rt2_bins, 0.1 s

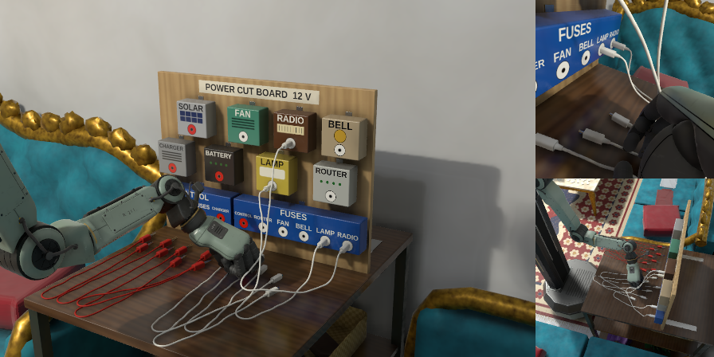R 675 -166 21, 37 -1 -93, 7 -100 3, 5, tips 23 39 128, 24 74 131, 8 53 90, -13 48 80. Base. Camera -471 -949 694, 81 50 -31, 52 -85 -1

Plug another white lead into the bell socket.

0 128 115 128 128 128 128 243 128 128 128 128 128 128 128 128 128 128 128 128 128 128 128
